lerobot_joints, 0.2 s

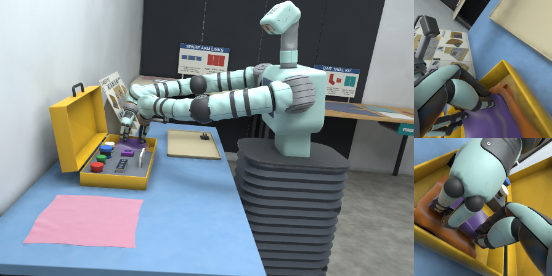R joints 79 32 -67 40 132 -66 -53, 661 -119 45, 11 0 -99, 20 98 3, 0, tips 12 30 106, 17 42 105, 4 42 105. L joints 82 11 -67 47 -106 55 130, 589 -118 44, 11 0 -99, -20 98 -2, 0, tips 12 -29 106, 18 -41 105, 4 -43 105. Torso joints 225. Base. Camera 448 1307 488, -9 -96 -28, -99 6 11
{"right_j1.pos": 78.8, "right_j2.pos": 32.2, "right_j3.pos": -67.4, "right_j4.pos": 40.4, "right_j5.pos": 132.4, "right_j6.pos": -65.9, "right_j7.pos": -52.8, "right_grip.pos": 0, "right_thumb_x.pos": 12.2, "right_thumb_y.pos": 30.0, "right_thumb_z.pos": 105.7, "right_index_x.pos": 16.7, "right_index_y.pos": 41.7, "right_index_z.pos": 105.3, "right_middle_x.pos": 4.1, "right_middle_y.pos": 42.5, "right_middle_z.pos": 105.4, "left_j1.pos": 82.4, "left_j2.pos": 10.5, "left_j3.pos": -67.3, "left_j4.pos": 47.3, "left_j5.pos": -106.3, "left_j6.pos": 54.6, "left_j7.pos": 129.6, "left_grip.pos": 0, "left_thumb_x.pos": 11.7, "left_thumb_y.pos": -29.2, "left_thumb_z.pos": 105.7, "left_index_x.pos": 17.5, "left_index_y.pos": -40.6, "left_index_z.pos": 105.0, "left_middle_x.pos": 3.5, "left_middle_y.pos": -42.9, "left_middle_z.pos": 105.4, "t1.pos": 225.2, "forward.pos": 0.0, "left.pos": 0.0, "turn_left.pos": 0.0}

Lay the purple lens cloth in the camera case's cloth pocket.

{"right_j1.pos": 78.5, "right_j2.pos": 32.3, "right_j3.pos": -67.2, "right_j4.pos": 40.1, "right_j5.pos": 132.3, "right_j6.pos": -66.1, "right_j7.pos": -53.2, "right_grip.pos": 0, "right_thumb_x.pos": 14.7, "right_thumb_y.pos": 49.8, "right_thumb_z.pos": 98.6, "right_index_x.pos": 16.4, "right_index_y.pos": 31.3, "right_index_z.pos": 101.2, "right_middle_x.pos": 3.7, "right_middle_y.pos": 38.0, "right_middle_z.pos": 103.5, "left_j1.pos": 82.7, "left_j2.pos": 9.3, "left_j3.pos": -67.2, "left_j4.pos": 45.5, "left_j5.pos": -106.0, "left_j6.pos": 54.5, "left_j7.pos": 128.9, "left_grip.pos": 0, "left_thumb_x.pos": 13.9, "left_thumb_y.pos": -48.3, "left_thumb_z.pos": 99.5, "left_index_x.pos": 16.7, "left_index_y.pos": -31.4, "left_index_z.pos": 101.5, "left_middle_x.pos": 3.8, "left_middle_y.pos": -37.8, "left_middle_z.pos": 103.0, "t1.pos": 225.2, "forward.pos": 0.0, "left.pos": -0.1, "turn_left.pos": 0.0}
